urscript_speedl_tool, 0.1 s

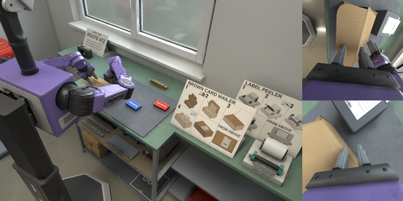R -251 926 1303, -15 93 33, 91 0 42, 28. L -368 843 1196, 26 91 32, 58 -41 71, 38. Base. Camera 1830, 1 65 76, 100 -1 0

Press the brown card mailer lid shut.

speedl(in_tool([0.001, 0.000, 0.011, 0.00, 0.00, 0.00]), a=5) # right
rq_move(178) # right
speedl(in_tool([0.002, -0.019, 0.047, -0.60, 0.00, 0.00]), a=5) # left
rq_move(153) # left
set_base([0.000, 0.000, 0.00])
